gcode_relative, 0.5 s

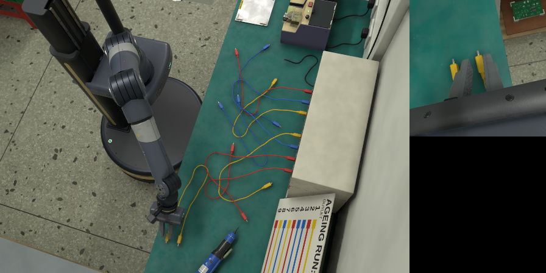R 401 -579 790, 3 -62 -79, -100 -6 1, 19. Base. Camera 754 -693 2248, -21 32 -92, 95 30 -11

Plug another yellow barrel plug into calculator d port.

G91 G1 X0.2 Y-2.8 Z-22.2
